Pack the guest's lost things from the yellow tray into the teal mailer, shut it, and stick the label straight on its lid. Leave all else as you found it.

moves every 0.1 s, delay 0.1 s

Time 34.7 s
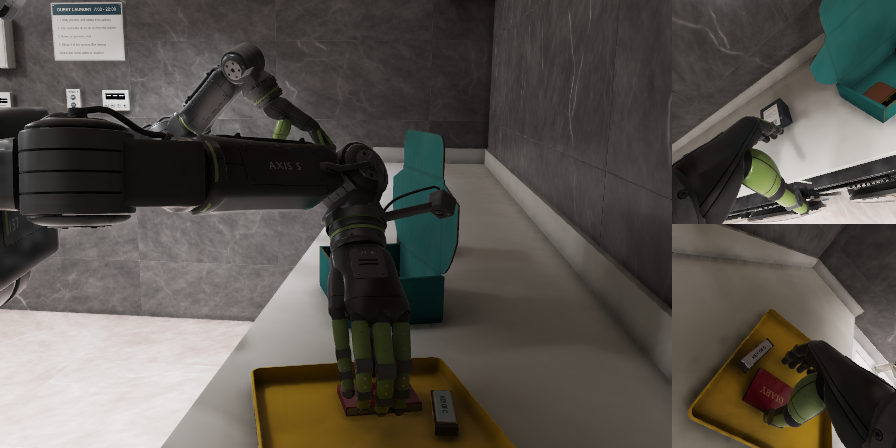C511 R518572409500600500517500402075t515503625i521592625m504592625r487592621l473590609e451517390 L488536570500600500400500491096t515512623i521394624m504394625r487393622l472396602e414529609

R500502505
R501505510500499499500
R500507508
R499508503
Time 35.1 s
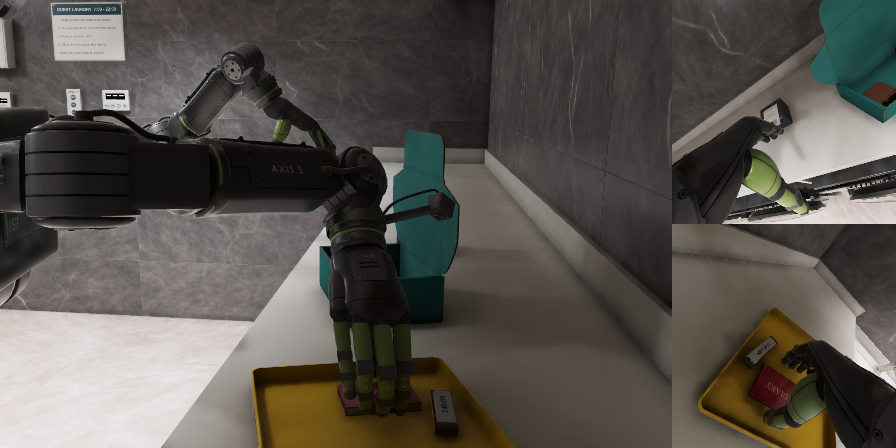C511 R518574412501600500518500402075t515502625i521592625m504592625r487592621l473590609e452518392 L488536570500600500400500491096t515512623i521394624m504394625r487393622l472396602e414529609

hold
R499501499
hold
hold
hold
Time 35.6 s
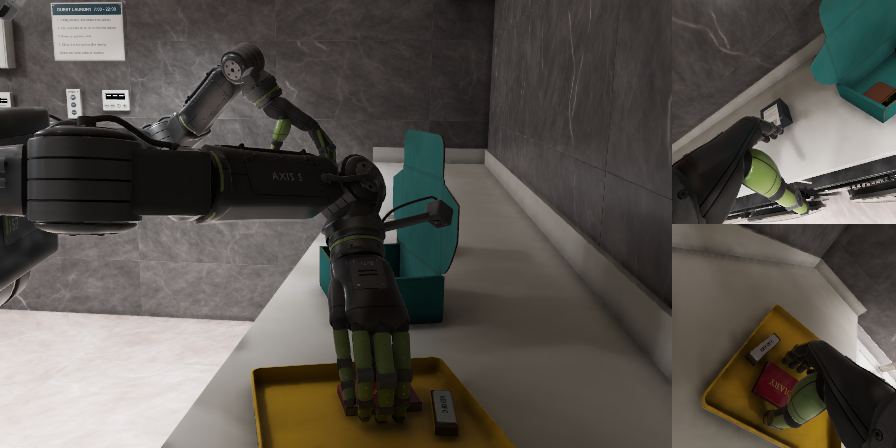C511 R518575412501600500518500402076t515501625i521592625m504592625r487592621l473590609e452519392 L488536570500600500400500491096t515512623i521394624m504394625r487393622l472396602e414529609

hold
R499501499
R499502499t500500499
R499502500
hold
Rt499500500m500499500
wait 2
R499500500t500501501
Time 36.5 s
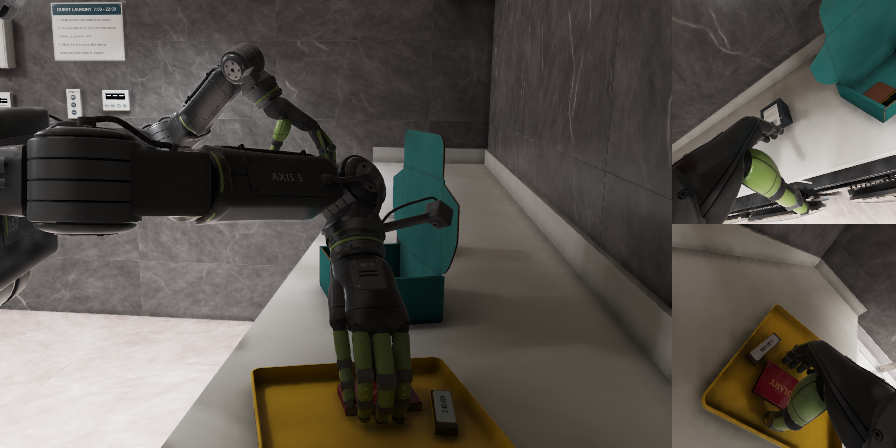C511 R518575412500600500518500402075t515502625i521592625m504591625r487592621l473590609e452519392 L488536570500600500400500491096t515512623i521394624m504394625r487393622l472396602e414529609

R499498500m499498500
hold
Rm500500501
Rt500505500i500494500m500494500r500494500l499495501
Rt500511500i500488500m500488500r500488500l499488501
Ri500488500m500488500r500488500
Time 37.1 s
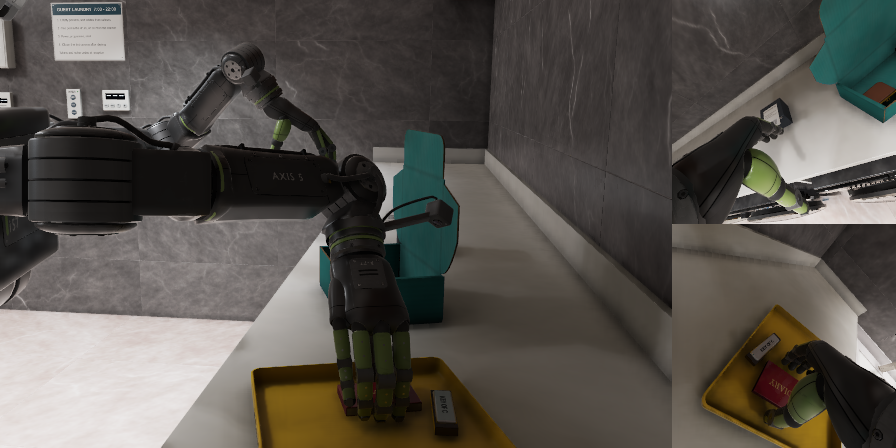C511 R518575412501600500518500402059t515509625i521583625m504582625r487583621l473580611e452519392 L488536570500600500400500491096t515512623i521394624m504394625r487393622l472396602e414529609

Rt500510500i500489500m500490500r500489500
Rt500509500i500495500r500495500l500500499
Rt500500499i500499500m500499500r500495500l500497499
Rt500506499i500498499m500499499
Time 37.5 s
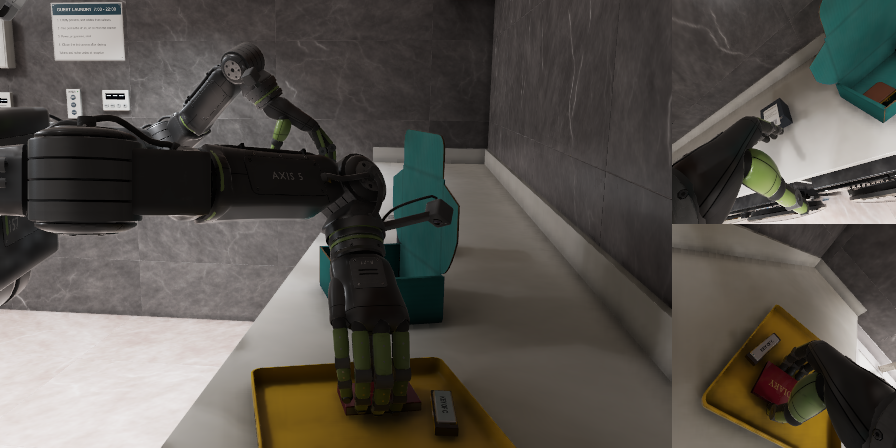C511 R518575412501600500518500402052t515511624i521578626m504578626r487576622l472576609e452519392 L488536570500600500400500491096t515512623i521394624m504394625r487393622l472396602e414529609

Rt501512499i500495499m501498499r500499500
Rt501515499i500494499m501497499r501499500
Rt500516498i500492499m500495499l500499500
Ri500491499m500494499l500497500
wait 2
R499495499
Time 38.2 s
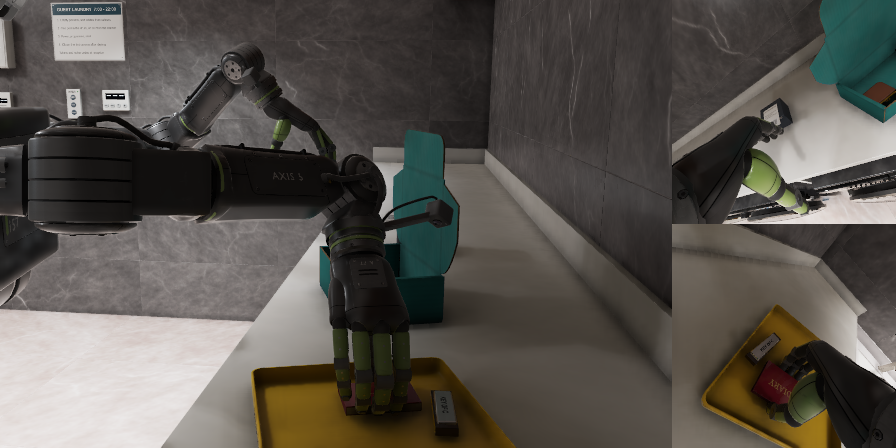C511 R518575412500600500518500402049t516513624i521577625m504577625r488576622l472572609e452519392 L488536570500600500400500491096t515512623i521394624m504394625r487393622l472396602e414529609

R499491499
R499486500e500492501
R499482500e500489502
R499480500
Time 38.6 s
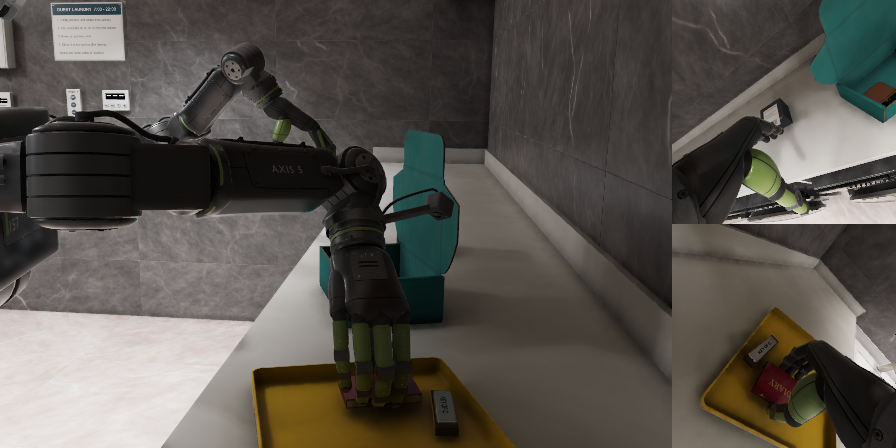C511 R518571412501600500518500402049t515513624i522577625m504577625r488576622l472572609e451516392 L488536570500600500400500491096t515512623i521394624m504394625r487393622l472396602e414528609

R499482500
R499487500
R499493499
hold
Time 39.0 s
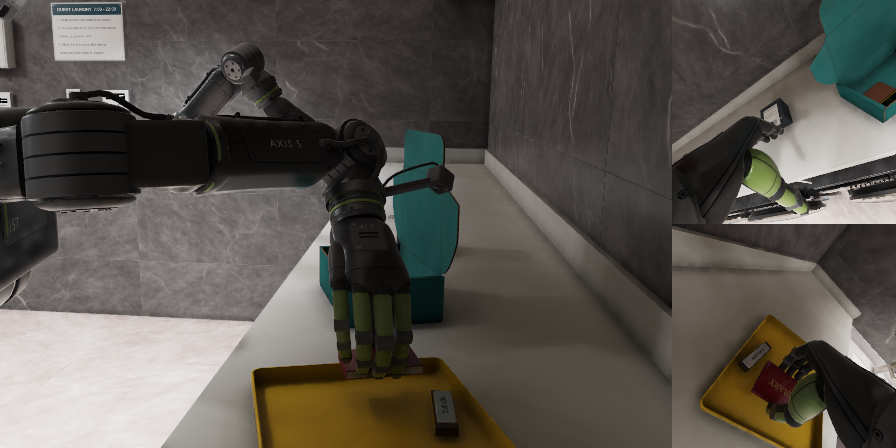C511 R518565412501600500518500402049t515513624i522577625m504577625r488576622l472572609e451514392 L488536570500600500400500491096t515512623i521394624m504394625r487393622l472396602e414529609

hold
hold
R500497507500493500500
R501495515500486500500
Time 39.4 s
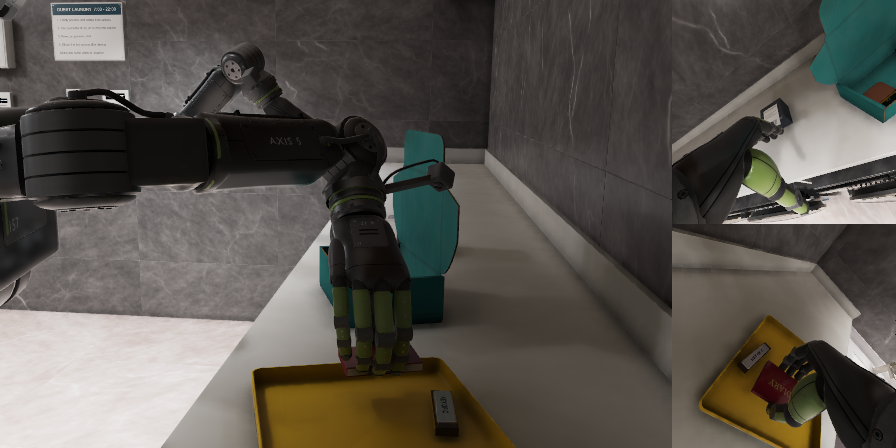C511 R518564413500600500522500402049t515513624i522577625m504577625r488576622l472572609e451514392 L488536570500600500400500491096t515512623i521394624m504394625r487393622l472396602e414529609

R502493518500482500500
R502493519500481500500
R502493519500481500500
R502493519501481500500
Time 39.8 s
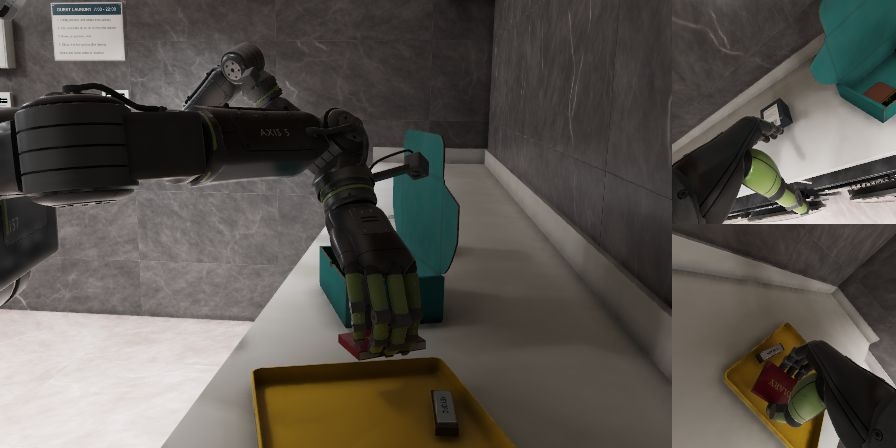C511 R519562421500600499548499412049t515513624i522577625m504577625r488576622l472572609e450512391 L488536570500600500400500491096t515512623i521394624m504394625r487393622l472396602e414529609

R502493518501481500500e498495498
R502494518500480500500e498493499
R502494519500480500500
R502493519500481500500
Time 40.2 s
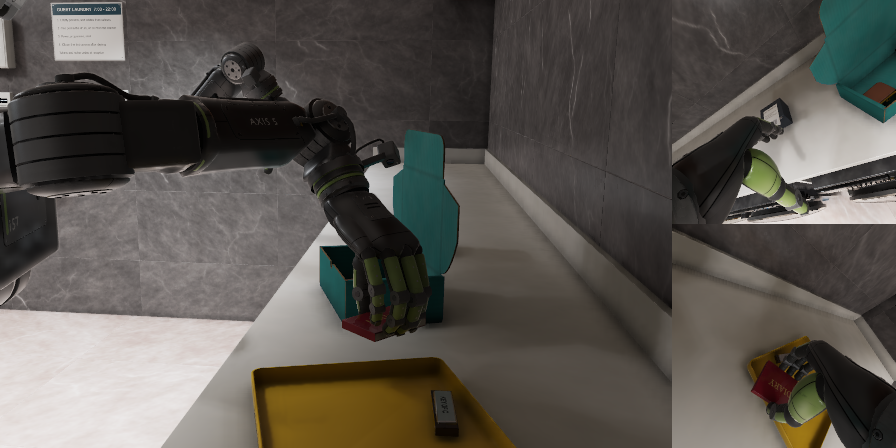C511 R520559431501600500574499433049t515513624i522577625m504577625r488576622l472572609e450510391 L488536570500600500400500491096t515512623i521394624m504394625r487393622l472396602e414529609

R502493518501481500500
R502494518501481501500
R501494518500481501500
R502493519500481500500
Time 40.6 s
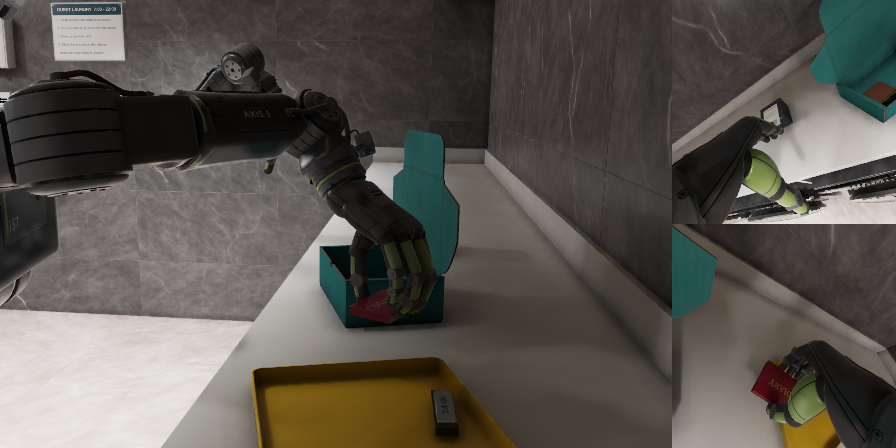C511 R522556439500600499590500457049t515513624i522577625m504577625r488576622l472572609e449510391 L488536570500600500400500491096t515512623i521394624m504394625r487393622l472396602e414529609

R502493520501481500500
R502494520501481500500
R501494520501481500500
R501493522500481500500e502496505
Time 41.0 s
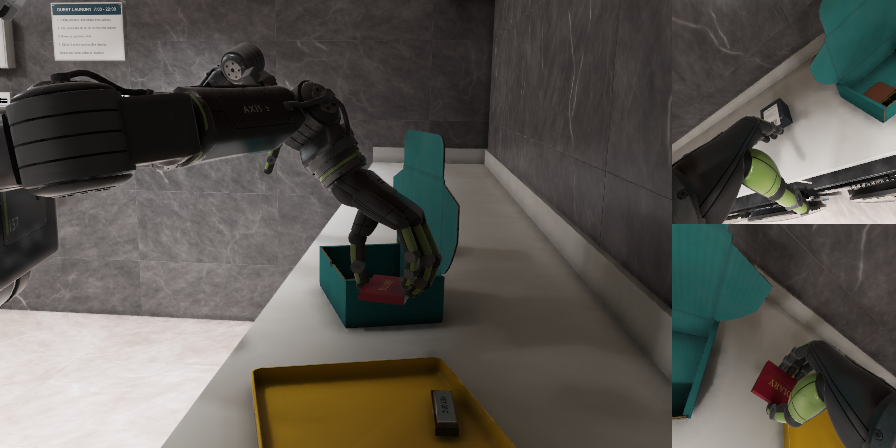C511 R523554448500600500599500485049t515513624i522577625m504577625r488576622l472572609e450511391 L488536570500600500400500491096t515512623i521394624m504394625r487393622l472396602e414529609

R501493526500481500500r500497499
R501493530500481500500
R501494538501482500500
R499494546501484500500
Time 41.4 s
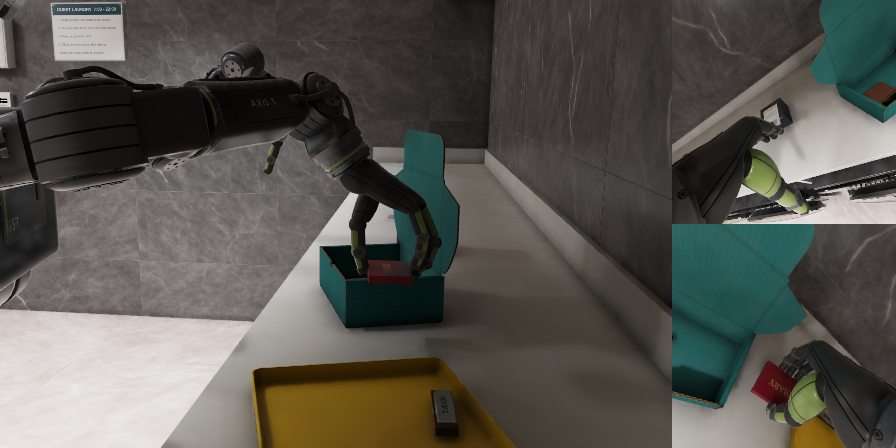C511 R523552463500600500599500512049t515512624i522577625m504577625r488576621l472572609e453510397 L488536570500600500400500491096t515512623i521394624m504394625r487393622l472396602e414529609

R498496551500490500500e514497534
R496500552500495500500e514496539
R496509548e512501537
R496520540e510508532
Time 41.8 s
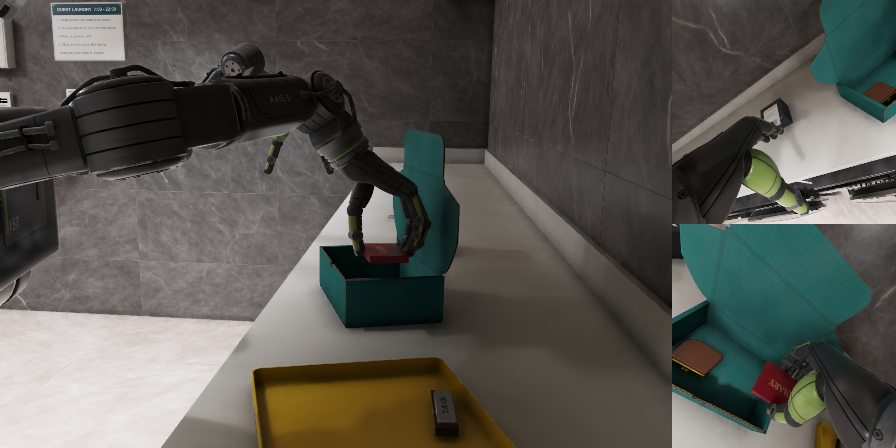C511 R522553483499600500598501520049t515512624i522577625m504577625r488576621l472572609e458509412 L488536571500600500400500491096t515512623i521394624m504394625r487393622l472396602e414529609

R497532524e507515519
R499539509e505519508
R500536500
R499528499
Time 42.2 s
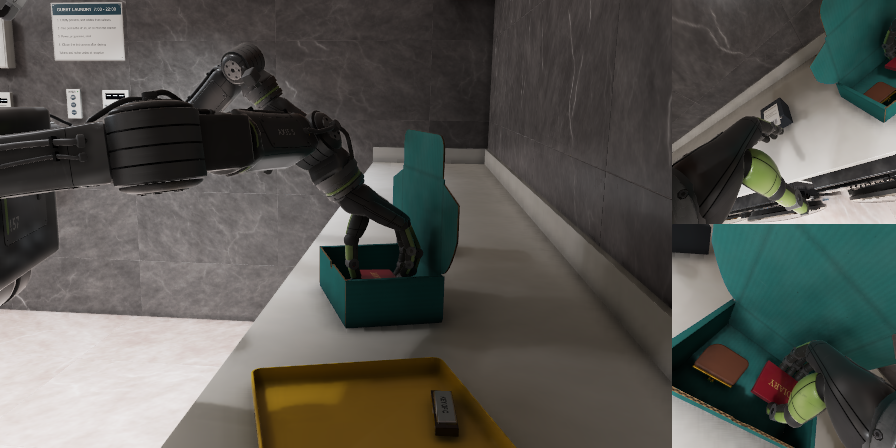C511 R522568490499600500598501519049t515512624i522577625m504577625r488575621l472572609e460516417 L488536570500600500400500491096t515512623i521394624m504394625r487393622l472396602e414528609

R499520499500500499500
R499513499t500511499i500494499m500496499r500499500
R499506499t500504500i500498500m500499500
Rt500499500i500501500m500501500r500501500l500501500
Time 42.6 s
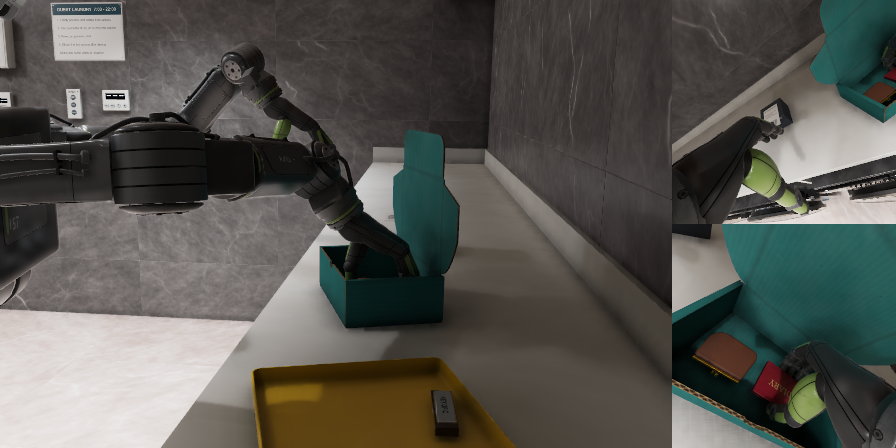C511 R522575490500600500598500519051t516511624i522577625m504577625r488576621l472572609e461520417 L488536570500600500400500491096t515512623i521394624m504394625r487393622l472396602e414528609

Rt500497500i500504500m500504500r500503500l500504500
Rt500496500i500505500m500505500r500506500l500506500
Rt500493500i500510500m500511500r500511500l500516500
Rt500497500i499510500m500511500l500513500
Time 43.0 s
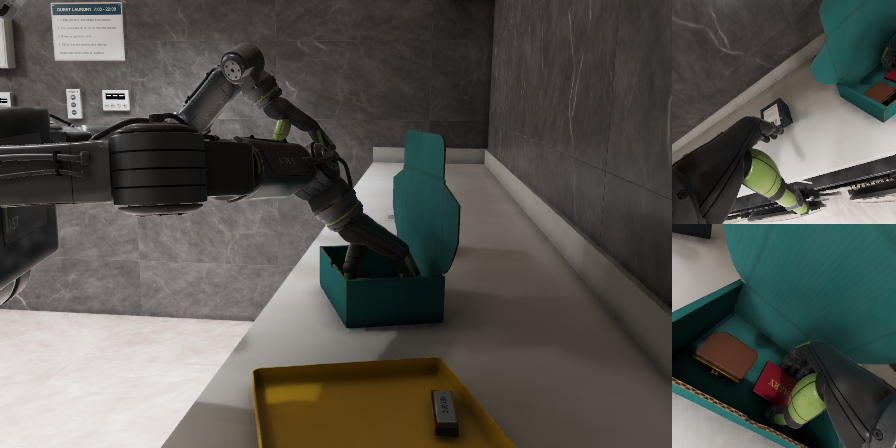C511 R522575490500600500598500519061t515507624i522582625m504583625r488583621l472582610e461520417 L488536570500600500400500491096t515512623i521394624m504394625r487393622l472396602e414528609

Ri499509500m500509500r500505500
Ri500503500
Ri500498500
Rt500501500
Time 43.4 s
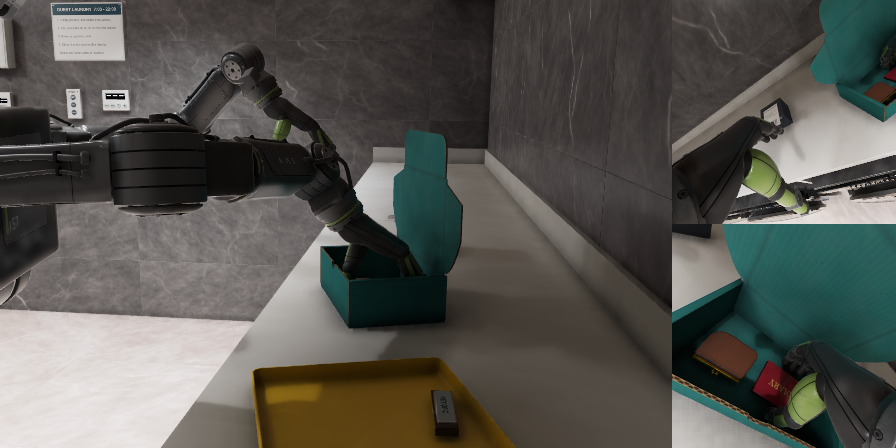C511 R522575490500600500598500519069t515506624i521589625m504590625r488587621l472589609e461520417 L488536570500600500400500491096t515512623i521394624m504394625r487393622l472396602e414528609

Rm500501500
Ri500499500m500500501
R499496499m500499500
R499480499m500498500
R500462498t500502500i500497500m500496500r500498500l500498500
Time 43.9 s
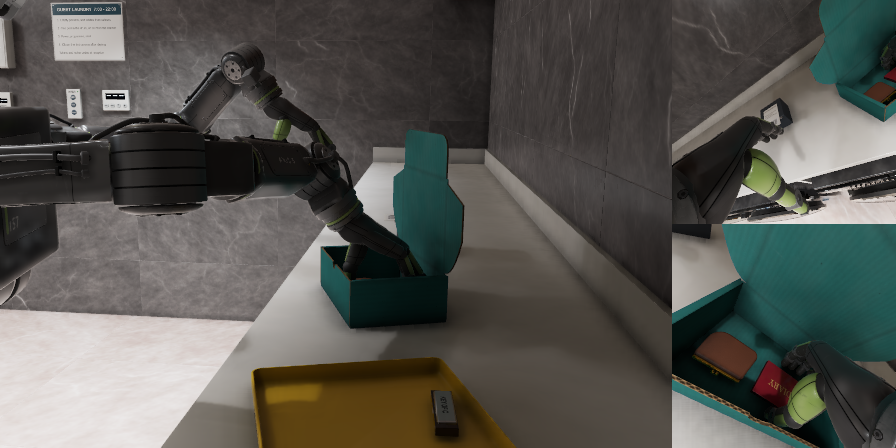C511 R522572490500600500598500519067t515506624i521587625m504590625r488587621l472589609e461518417 L488536570500600500400500491096t515512623i521394624m504394625r487393622l472396602e414529609

R500453490t500503500i500498500m500500501e496476495
R501455479t500508500i500496500m500499500r500495500l500496500
R502469463t499505500i500494500m500495500r500495500l500495500
R503485451t499504500m500489499r500495500l500495500
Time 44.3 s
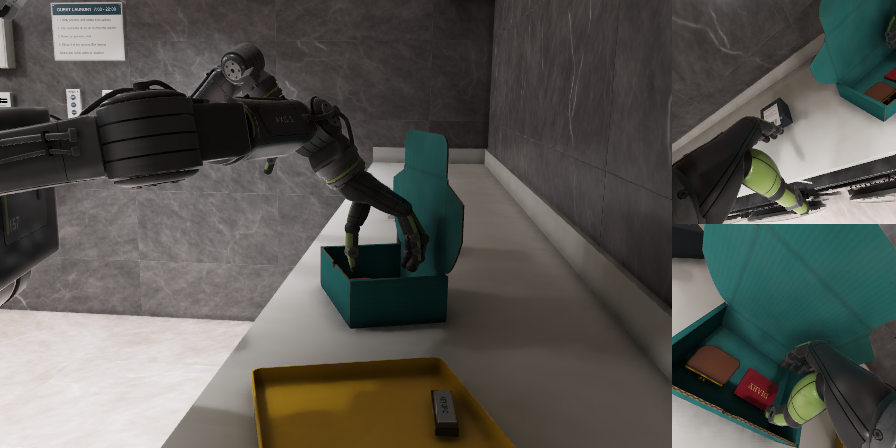C511 R522555481501600500598500520057t515513624i521582625m504587625r488583621l472584609e458510410 L487536571500600500400500491096t515512623i521394624m504394625r487393622l472396602e414529609

R504496444501501501500t500504500i500495500m500490500r500495500l500495500
R504500444500503501500i500495500m500495500r500495500l500495500e485502464
R503503445500504500500t500504500m500496500r500496500e484501467
R503503446500505500500t499500500i500499500m500499500
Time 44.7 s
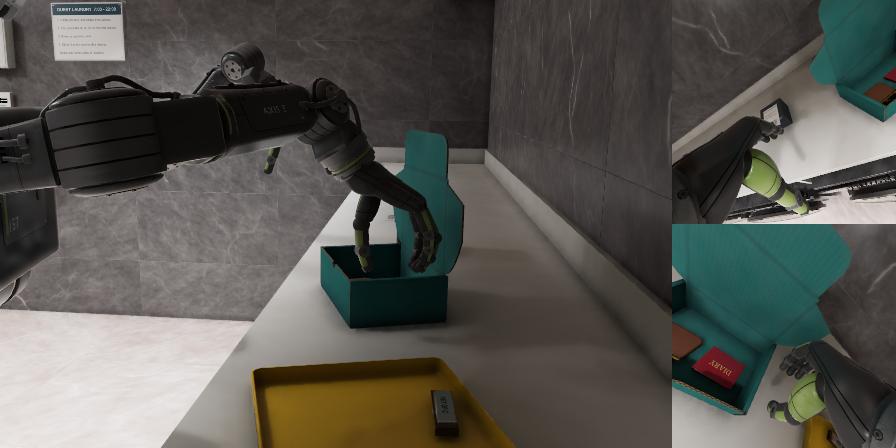C511 R525554460500600500599500517046t515516624i521577625m504577625r488577621l472578609e451511394 L488536570500600500400500491096t515512623i521394624m504394625r487393622l472396602e414529609

R503506444500506500500t500505500i500498500m500498500
R503507444500507500500t500502500i500499500r500499500
R502507445500507500500t501505500i500497500m500498500
R503505446500507500500t500499500i501500500m500499500e484505479
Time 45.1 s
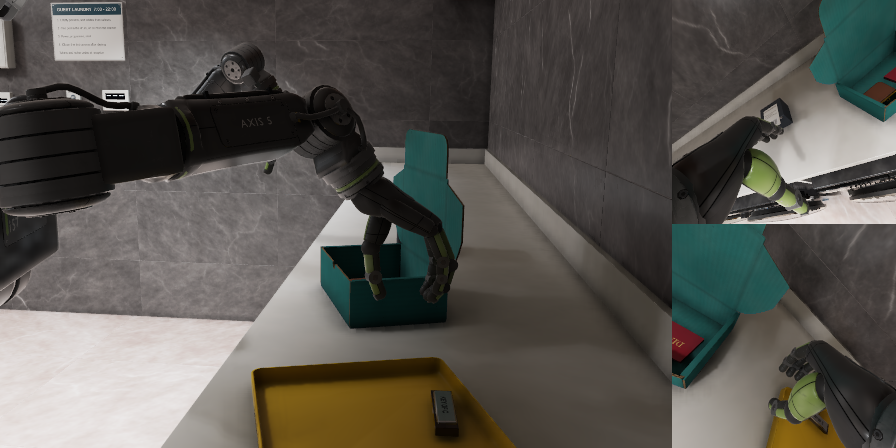C511 R526557436500600500600500507041t515519624i521575625m504575625r488576621l472577609e444515381 L488536570500600500400500491096t515512623i521394624m504394625r487393622l472396602e414529609

R503506445500508500500t500499500i500501500m500501500e484504481
R502506446500507500500i500501500m500501500e486503484
R502506452500506500500
R502503460500506500500
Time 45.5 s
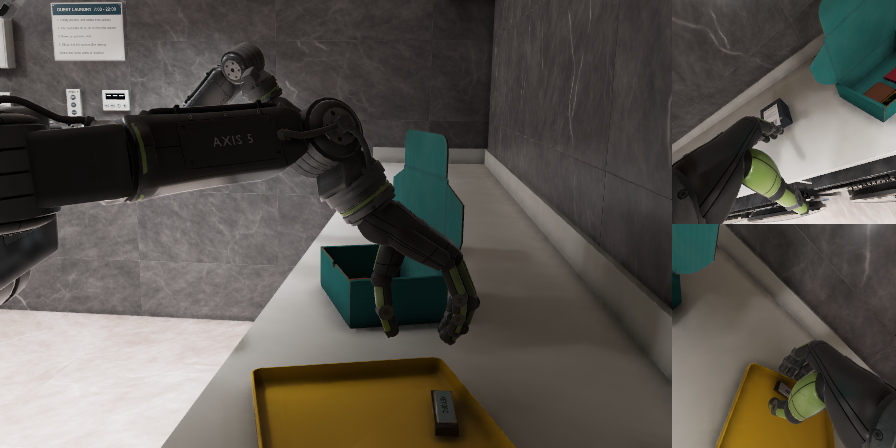C511 R528560411500600501600500496041t515519624i521575625m504575625r488575621l472577609e437517374 L488536570500600500400500491096t515512623i521394624m504394625r487393622l472396602e414529609

R501502475
R500500489
R499499498
R499499499499501500500
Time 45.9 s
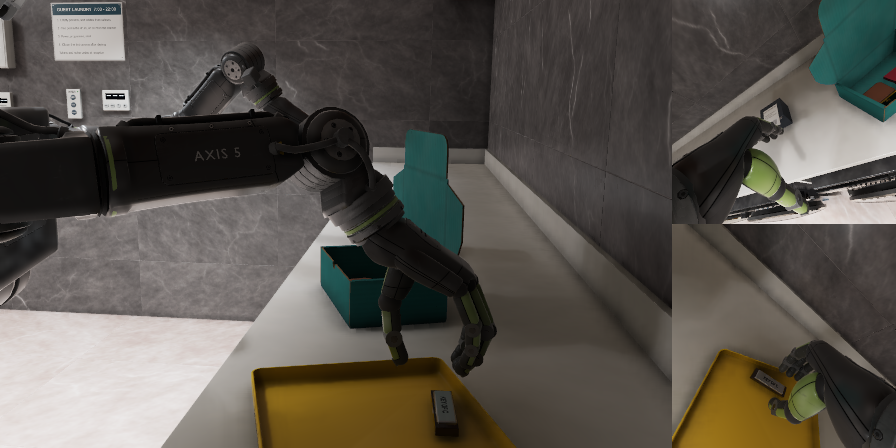C511 R529561404500600501600500493041t515519624i521575625m504575625r488575621l472577609e435518372 L488536570500600501400500491096t515512623i521394624m504394625r487393622l472396602e414529609

R499499500
R499499501500500500500
R499501501
R500511500
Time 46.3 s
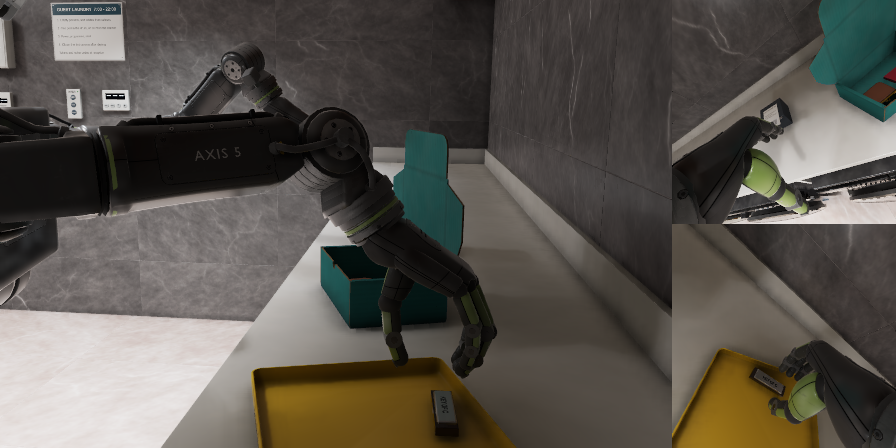C511 R529562404500600500600500492041t515519624i521575625m504575625r488575621l472577609e436518372 L488536570500600500400500491096t515512623i521394624m504394625r487393622l472396602e414529609

R500521499
R500522499500499500500
R500515499
R499510500
